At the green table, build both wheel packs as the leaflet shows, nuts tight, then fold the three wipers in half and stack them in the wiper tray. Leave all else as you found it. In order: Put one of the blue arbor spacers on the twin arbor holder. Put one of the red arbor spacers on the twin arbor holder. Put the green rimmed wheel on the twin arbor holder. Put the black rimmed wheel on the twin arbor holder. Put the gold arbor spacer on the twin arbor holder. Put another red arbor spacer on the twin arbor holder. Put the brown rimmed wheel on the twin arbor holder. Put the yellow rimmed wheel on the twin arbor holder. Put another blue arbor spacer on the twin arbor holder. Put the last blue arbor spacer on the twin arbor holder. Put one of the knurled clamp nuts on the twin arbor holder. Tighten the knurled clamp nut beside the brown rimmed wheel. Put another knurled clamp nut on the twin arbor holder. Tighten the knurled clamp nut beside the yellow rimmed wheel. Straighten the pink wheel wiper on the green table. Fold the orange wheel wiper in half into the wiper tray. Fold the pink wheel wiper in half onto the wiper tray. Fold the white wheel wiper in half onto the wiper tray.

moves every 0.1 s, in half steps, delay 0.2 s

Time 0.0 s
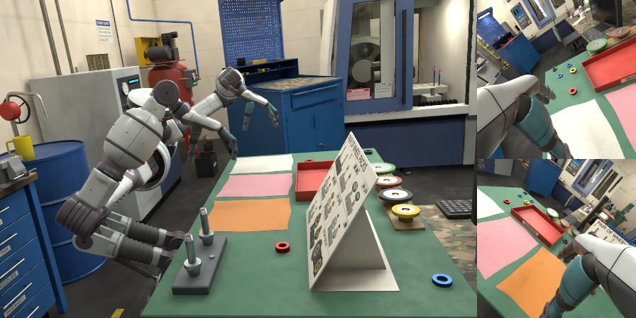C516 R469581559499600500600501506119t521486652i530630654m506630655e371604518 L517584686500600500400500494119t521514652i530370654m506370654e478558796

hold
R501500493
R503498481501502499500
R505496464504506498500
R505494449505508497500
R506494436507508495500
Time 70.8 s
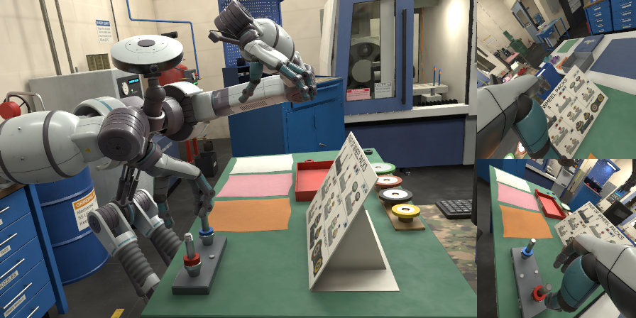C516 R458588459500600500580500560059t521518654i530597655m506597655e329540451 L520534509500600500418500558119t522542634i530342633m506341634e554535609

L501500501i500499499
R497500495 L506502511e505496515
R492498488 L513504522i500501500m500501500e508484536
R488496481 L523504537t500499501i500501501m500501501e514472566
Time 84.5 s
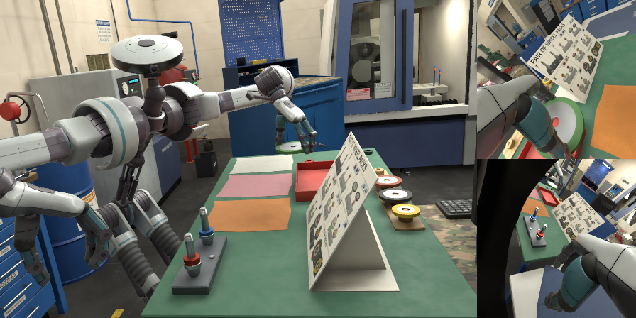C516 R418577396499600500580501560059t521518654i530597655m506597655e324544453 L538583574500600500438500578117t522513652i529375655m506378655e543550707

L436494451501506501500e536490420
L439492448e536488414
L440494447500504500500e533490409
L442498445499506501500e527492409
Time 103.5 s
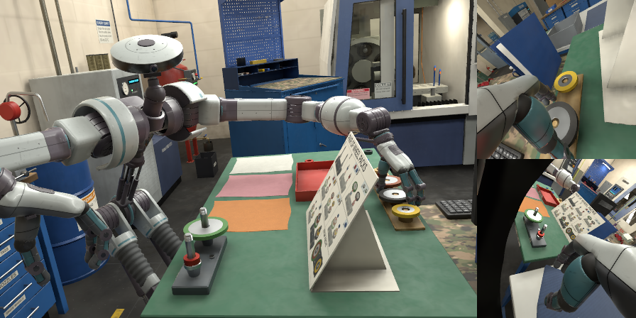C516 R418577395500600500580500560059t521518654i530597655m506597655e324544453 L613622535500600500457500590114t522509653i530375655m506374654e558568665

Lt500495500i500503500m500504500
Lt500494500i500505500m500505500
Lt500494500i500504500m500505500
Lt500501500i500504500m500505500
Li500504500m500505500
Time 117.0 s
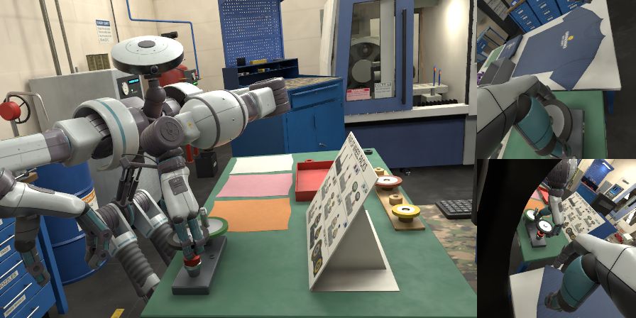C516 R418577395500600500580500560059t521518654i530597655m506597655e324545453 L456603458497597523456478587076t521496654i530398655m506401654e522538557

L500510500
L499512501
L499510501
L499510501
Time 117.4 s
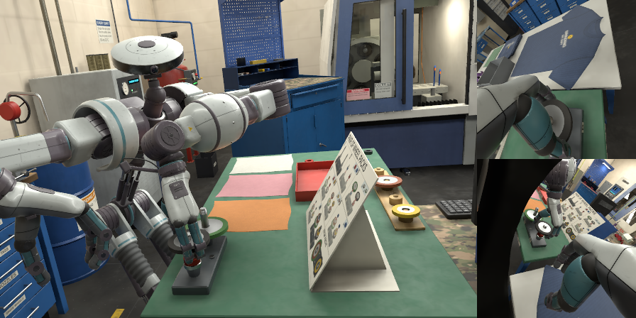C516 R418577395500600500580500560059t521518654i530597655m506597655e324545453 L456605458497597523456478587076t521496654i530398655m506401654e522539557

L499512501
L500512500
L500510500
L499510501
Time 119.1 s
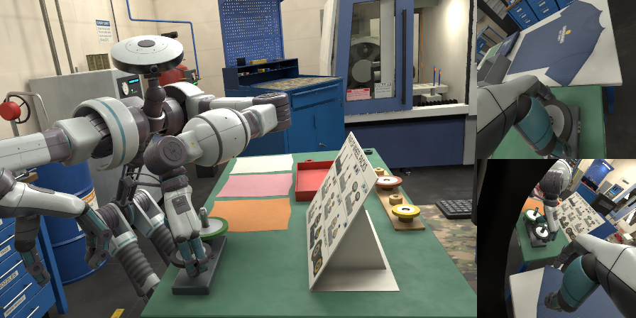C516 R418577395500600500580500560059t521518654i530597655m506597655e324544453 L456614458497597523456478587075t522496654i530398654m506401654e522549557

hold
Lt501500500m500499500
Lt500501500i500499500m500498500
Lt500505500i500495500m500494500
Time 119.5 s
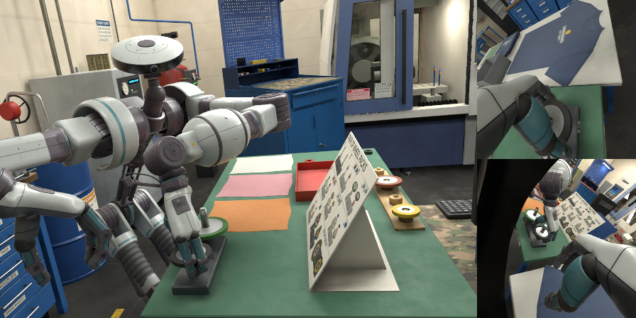C516 R418577395500600500580500560059t521518654i530597655m506597655e324544453 L456614458497597523456478587079t522498654i530396654m506400654e522550557

Lt500508500i500487500m500487500
Lt500510499i500483499m500483500
Lt500510499i500487500m500484500
Lt500510497i500494501m500487500
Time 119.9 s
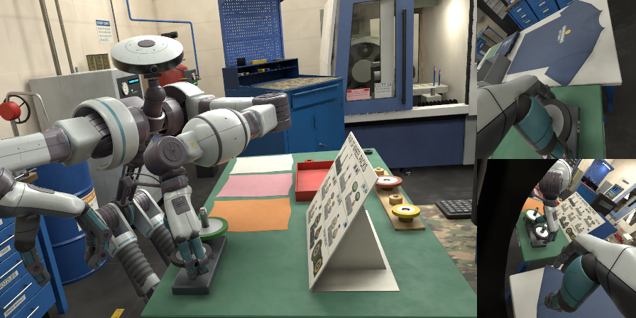C516 R418577396500600500580500560059t521518654i530597655m506597655e324544453 L456614458497597523456478587096t522505653i530386655m506390654e522550557

Lt500511496i500495500m500488500
Lt500511494i500491497m500489498
Lt499510495i500490496m500491497
Lt499504497
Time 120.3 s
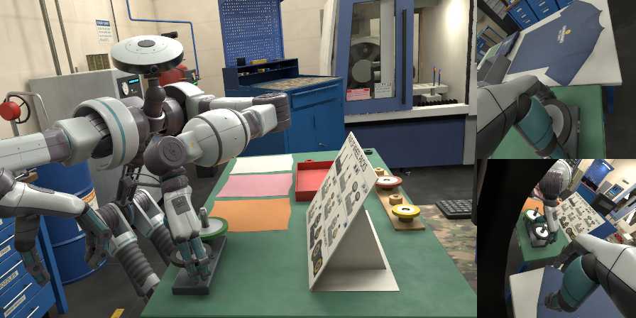C516 R418577395500600500580500560059t521518654i530597655m506597655e324544453 L456614458497597523456478587119t522518650i530374654m506371654e522550557

Lt502500500m500498499
Lt503498501
Lt502498502
Lt501498501
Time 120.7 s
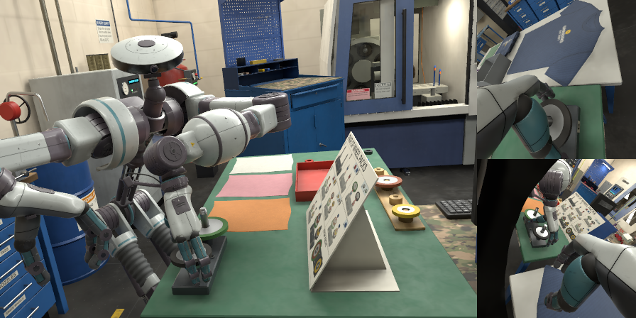C516 R418577395500600500580500560059t521518654i530597655m506597655e324544453 L456614458497597523456478587119t523523647i530365651m506365652e522550557

Lt498497501
Lt498497501
Lt498498501
hold
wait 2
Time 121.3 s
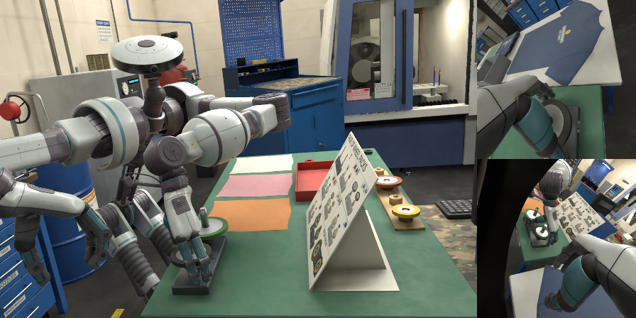C516 R418577395500600500580500560059t521518654i530597655m506597655e324544453 L456614458497597523456478587119t522519649i530365651m506365652e522550557

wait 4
L500488500
L500472500
L500452500
L500438500e499464501
L500424500e499452504
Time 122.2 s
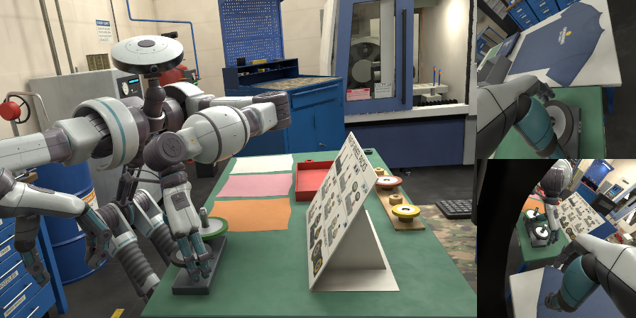C516 R418577395500600500580500560059t521518654i530597655m506597655e324544453 L456611458497597523456478587119t522519649i530365651m506365652e522548557

L503418503
L508422512
L514436523500500500500t500499501i500502501m500502501e514452520
L522450538497498500500t500498501i500503501m500501500e526452534
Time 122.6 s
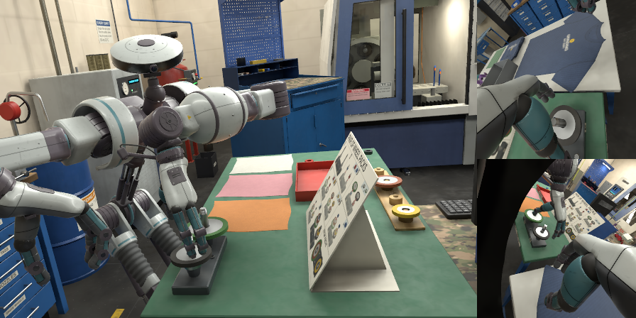C516 R418577396500600500580500560059t521518654i530597655m506597655e324544453 L456595458497597522456478587119t522519649i530365651m506365652e522540558

L530464551493496499500t500493502i500506502m500503501e540464549
L536480564491496498500t500497501i500502501m500502501
L541492574493496499500t500496501i500502501m500501500
L544490577493494499500t500503499i500498499m500500501
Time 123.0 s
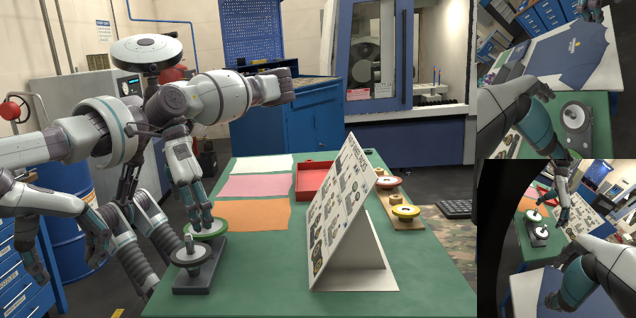C516 R418577396500600500580500560059t521518654i530597655m506597655e324543453 L461586467497598519454482587119t522515651i530369652m506367652e527531565

L544494580493494499500t500500501i500502501m500503502e555498576
L544496580493496499500t499498502m500504502e551492581
L544496580493496499500t500495501i500502501m500501500
L544496580493494499500t500487503i500507502m500504500
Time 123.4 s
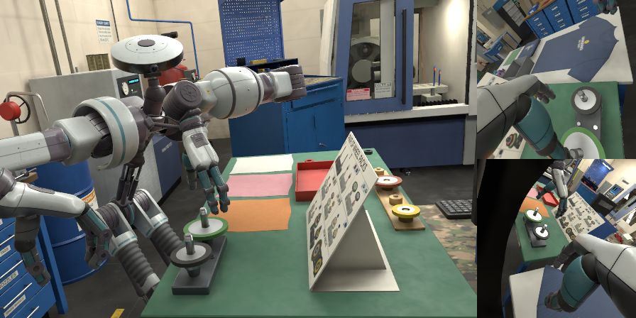C516 R418577395500600500580500560059t521518654i530597655m506597655e324544453 L470584483498599512451488586119t522515651i530370653m506369654e539531580

L546494578493494499500t500498501i500500501m500503500
L546496581494496498500t500499501i500502501m500504501e541500590
L544496580494496498500t500498501i500505501e535498590
L546496578493496499500t500489502i500511502m500503500e533504596
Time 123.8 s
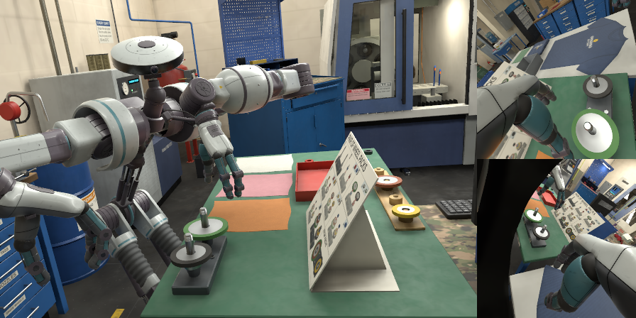C516 R418577395500600500580500560059t521518654i530597655m506597655e324545453 L479583499498600506448494585114t522508653i530373654m506373654e549532598

L547502577493494499500t500500499i500502500e530514596
L551498575496494499500t500503499m500500499e524506599
L551502575500492500500t500497500i500502500m500503500
L552504573501492501500t500500499i500501499
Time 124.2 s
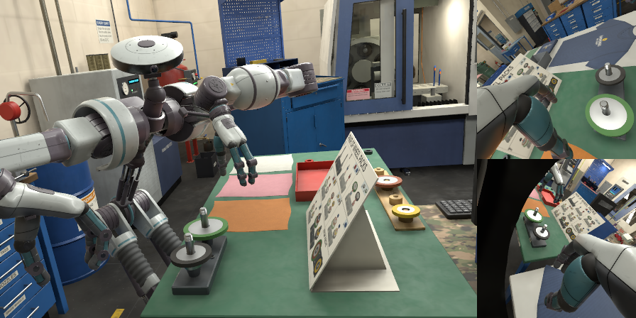C516 R418577395500600500580500560059t521518654i530597655m506597655e324545453 L489583515500600499445500583105t522503654i530380655m506376655e556533618

L552502571503492500500t500497500i500501500m500502500
L554504572501492499500t500491501i500505501m500504500e506508596
L555504570501492499500t500499500i500502500m500503500e502506600
L555504570500492500500t499500500i500499500m500501500e498512605
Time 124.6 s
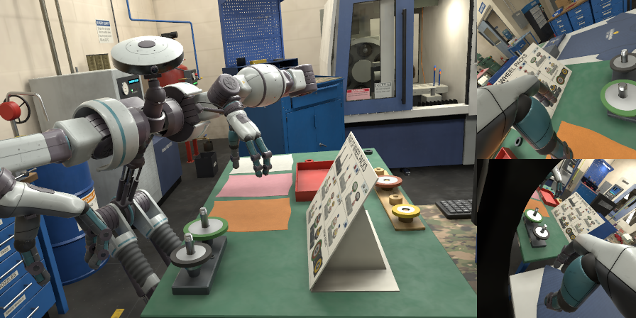C516 R418577396500600500580500560059t521518654i530597655m506597655e324545453 L500583531500600500440500580102t522502654i530380655m506379654e559536639

L554508572501492501500t500496500i500502500m500502500e492516602
L555504570501492501500t500501499i500500499e486512603
L555504570501492499500t500501500i500499500m500501500e483516603
L555504570501492499500t500493500i500504500m500505500e479518605
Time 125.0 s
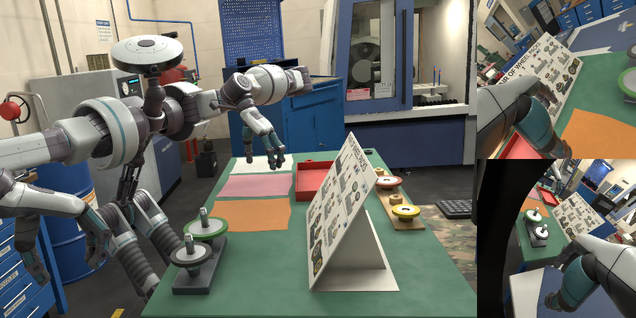C516 R418577396500600500580500560059t521518654i530597655m506597655e324544453 L511584546500600499436500577094t522497654i530384656m506382654e559538661

L554506572500492500500t500499500i500502500m500503500e471516605
L555504570500492500500t500500499i500502499m500503500e466512604
L555506573500490500500t500501500i500499500e462514600
L555504570500490500500t500491500i500505500m500504500e459516597
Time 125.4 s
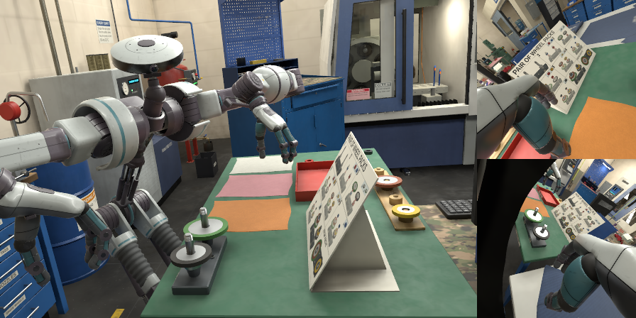C516 R418577395500600500580500560059t521518654i530597655m506597655e324544453 L522585561500600499431500573089t522495654i530386655m506386654e554541683

L555504570501492501500t500499500i500502500m500503500e454516593
L555504570503492500500t500501499i500503499e450514589
L554506572501492499500t500499500i500501500m500502500e447514587
L554506572501492499500t500501500
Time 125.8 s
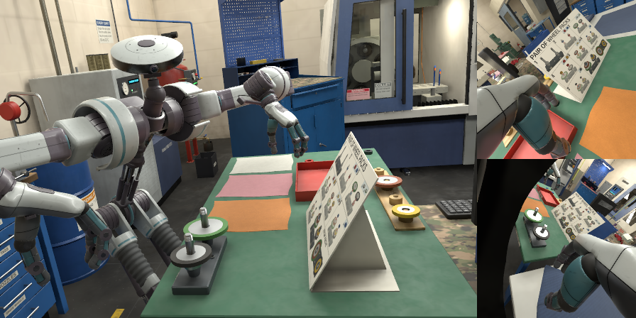C516 R418577395500600500580500560059t521518654i530597655m506597655e324544453 L534586576499600500427500568083t521492654i530389655m506389655e545545704

L555506570500492500500t500499500i500503500m500503500
L556508569500492500500t500496500i500504500m500501500
L556512569500490500500t500501500i500500499m500501500
L556516569500490500500t500499500i500501500m500502500
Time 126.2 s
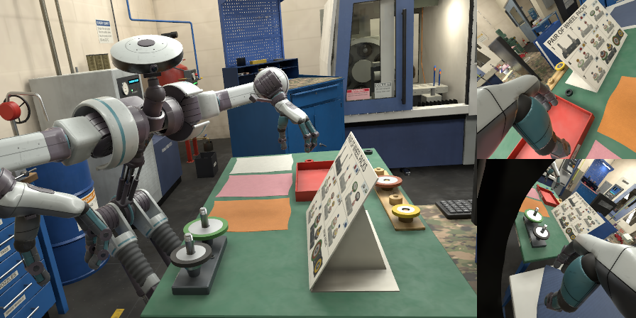C516 R418577396500600500580500560059t521518654i530597655m506597655e324544453 L545588591500600500423500564081t521493654i530391655m506391655e533548721

L556520566501490499500t500496500i500504500
L558522565501490499500t500501500i500503501
L558524565500492500500t500498500i500502500m500503500
L559524563500492500500t500497500i500503500m500502500
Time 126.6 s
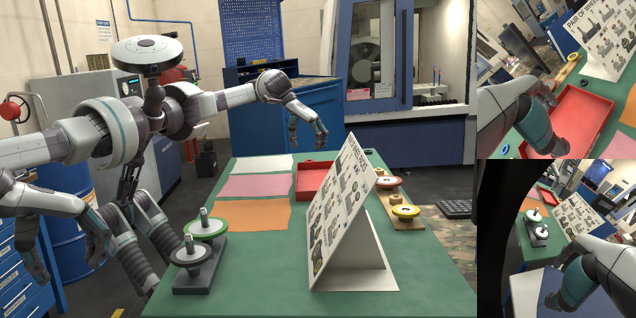C516 R418577396500600500580500560059t521518654i530597655m506597655e324544453 L556591605500600500419500559075t521490654i530395655m506393655e521550734

L558524565500490500500t500490500i500507500m500503500
L558524565501490499500t500500499i500501500e462506531
L558524565501490499500t500501500i500501500m500501500e465508528
L558524565500490497500t500502500i500499500m500502500e467506525
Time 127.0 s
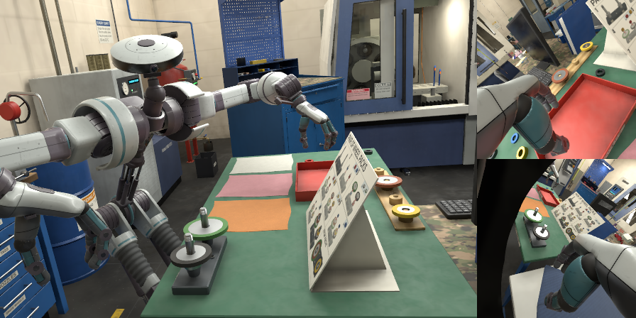C516 R418577396500600500580500560059t521518654i530597655m506597655e324544453 L569596619499600500415499553066t522485654i530400655m506396655e511551742

L558524565499490499500t500498500i500501500e469504520
L558524565500490500500i500502500m500501500e473504519
L558526565500492500500t500493500i500505500m500502500
L558524565501492499500t500498500i500501500m500502500
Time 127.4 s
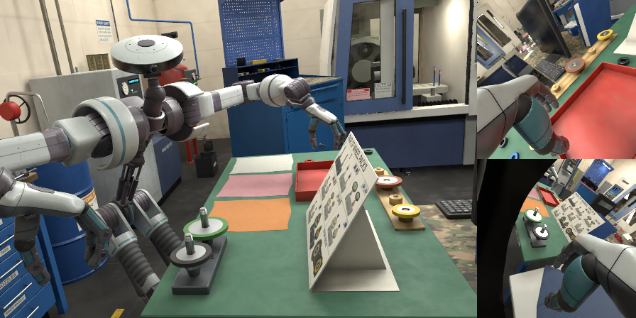C516 R418577396500600500580500560059t521518654i530597655m506597655e324544453 L581601632499600499412500547067t521486653i530399655m506398655e504553747

L558524565501490499500t500495500i500503500m500503500
L558524565501490499500t500501500i500499500
L556524563501490499500t500499500i500501500
L553522558501492499500t500501500m500502500e492504506
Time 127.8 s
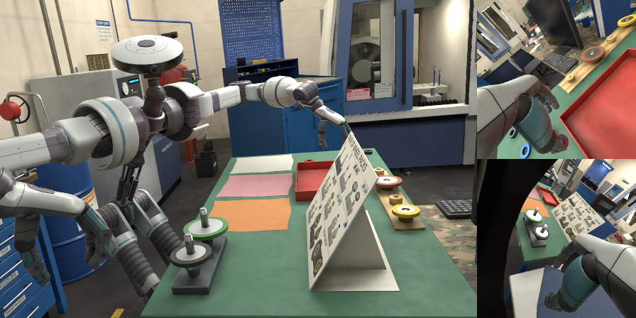C516 R418577395500600500580500560059t521518654i530597655m506597655e324544453 L592606646499600500409499542059t522481653i530402655m506400655e500553749

L544518550500492500500t500499500e496508504
L533514538499494499500
L524508524
L512508513501498499500
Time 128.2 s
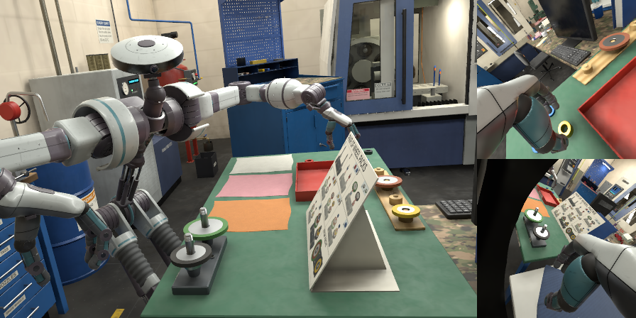C516 R418577395500600500580500560059t521518654i530597655m506597655e324544453 L603611657499600500407499536058t521481653i530403655m506402655e498553750

hold
hold
hold
L500504497
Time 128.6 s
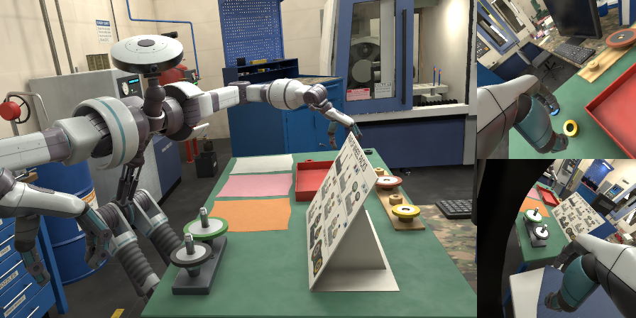C516 R418577395500600500580500560059t521518654i530597655m506597655e324544453 L605612660500600500406500535058t522481653i530403655m506402655e498553750

L500512497t500499500i500501500m500501500
L500522492t500497500i500503500
L500528492t500499500i500502500m500502500
L499534489t500498500i500502500
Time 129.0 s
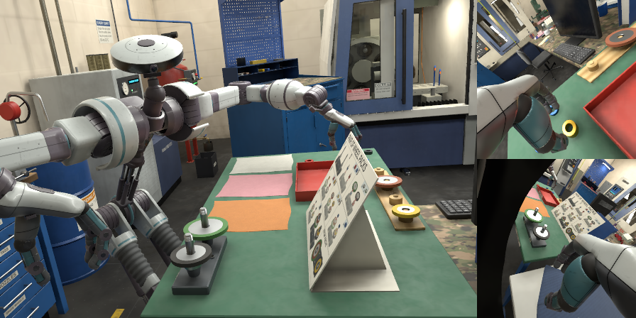C516 R418577396500600500580500560059t521518654i530597655m506597655e324544453 L605613659500600500406500535057t522481653i530403655m506403655e498553750

L500538492t500494499i500504499m500503499
L500538494t500499500i500501500m500501500
L500532497i500499500
L499524499
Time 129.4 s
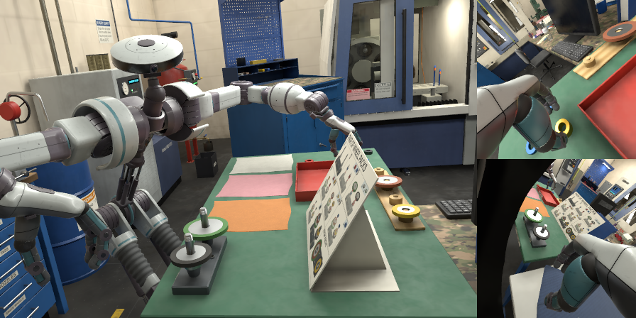C516 R418577395500600500580500560059t521518654i530597655m506597655e324544453 L605621657500600500406500535049t522476653i530407654m506406654e500553749

L500518500
hold
hold
hold
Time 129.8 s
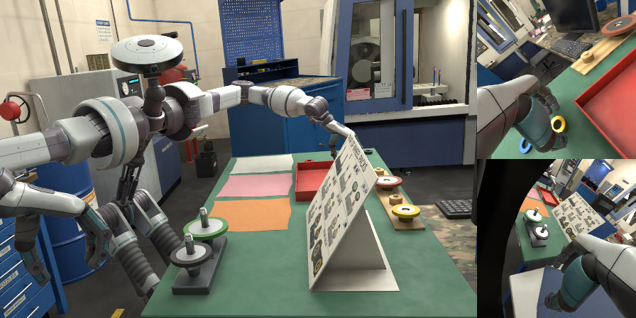C516 R418577396500600500580500560059t521518654i530597655m506597655e324544453 L605625657500600500406500535052t521478653i530405655m506405655e501553749

hold
L500504500
L500508500
L500510500
L500510500
L500508500
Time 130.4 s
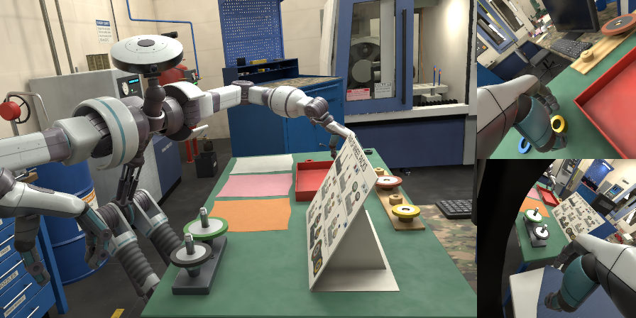C516 R418577395500600500580500560059t521518654i530597655m506597655e324544453 L605626657500600500406500535052t521478653i530405655m506405655e501553749

L500506500
L500504500
L500504500
L500500500t500501500
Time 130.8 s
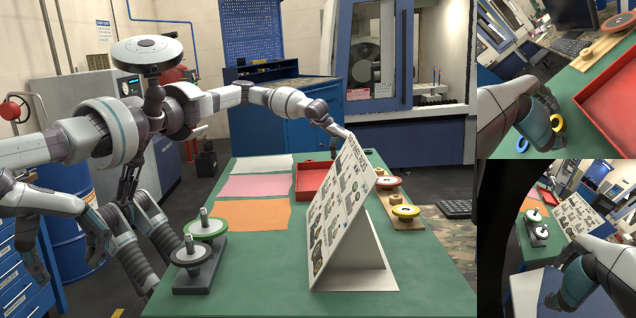C516 R418577395500600500580500560059t521518654i530597655m506597655e324544453 L605628657500600500406500535052t521478653i530406655m506405655e501553748

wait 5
Lt500498500i500501500m500502500
Lt500495500i500505500m500505500
Lm500505500
Lt500495500i500505500m500505500
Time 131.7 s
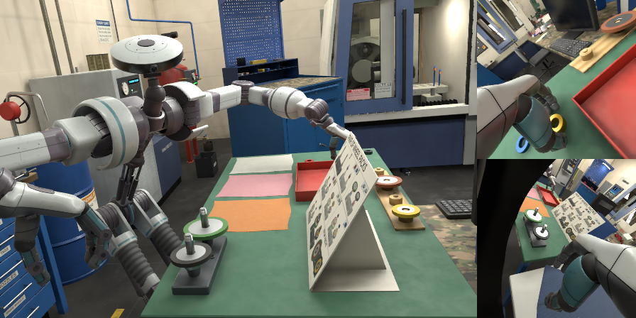C516 R418577395500600500580500560059t521518654i530597655m506597655e324544453 L605628657500600500406500535052t521478653i530405655m506406655e501553748

Lt500496500i500505500m499505500
Lt500496500i500505500m499505500
Lt500495500i500505500m500505500
Lt500495500i500505500m500505500
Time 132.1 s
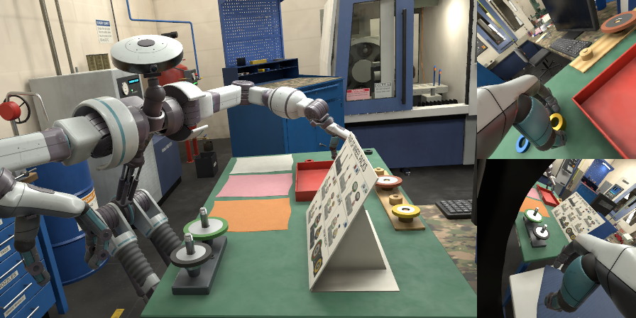C516 R418577396500600500580500560059t521518654i530597655m506597655e324544453 L605628657500600500406500535041t521474653i529412655m506413655e501553748

Lt500494500i500505500m500505500
Lt500497499i500501499m500501499
Lt500492498i500503499m500501499
Lt501488497i500505498m500503498
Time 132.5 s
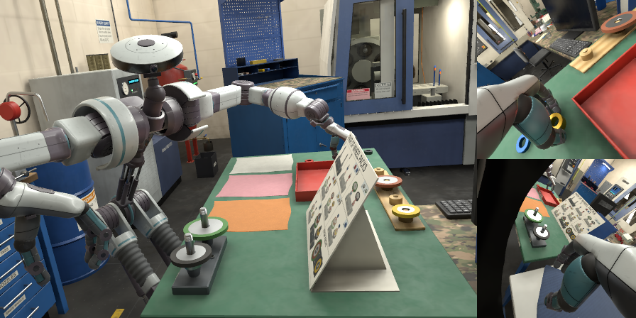C516 R418577395500600500580500560059t521518654i530597655m506597655e324544453 L605628657500600500406500535033t522471654i529417655m506418655e501553748

Lt501487497i500507498
Lm501505499
Li500507499
hold
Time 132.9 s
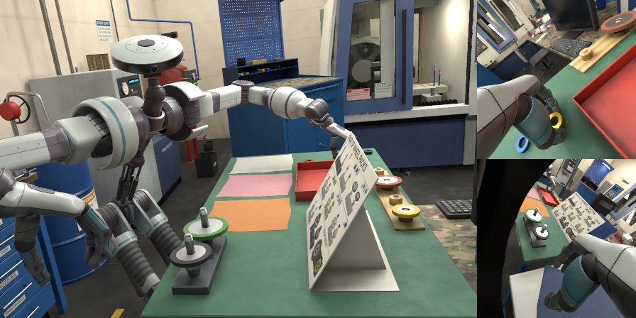C516 R418577396500600500580500560059t521518654i530597655m506597655e324544453 L605628657500600500406500535031t522469653i530417654m505417654e501553748

Lt500489498
hold
hold
L500496500
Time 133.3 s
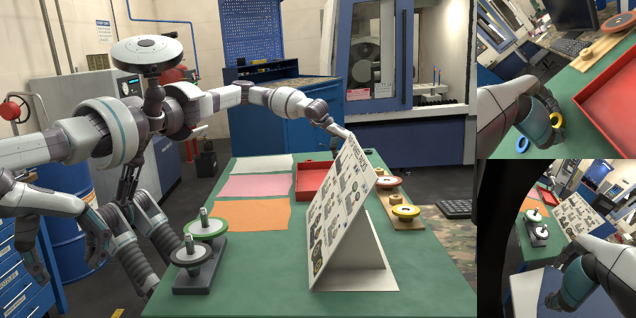C516 R418577395500600500580500560059t521518654i530597655m506597655e324544453 L605628657500600500406500535031t522469653i530417655m506417655e501553748

L500492500
L500486500
L500482500
L500474500
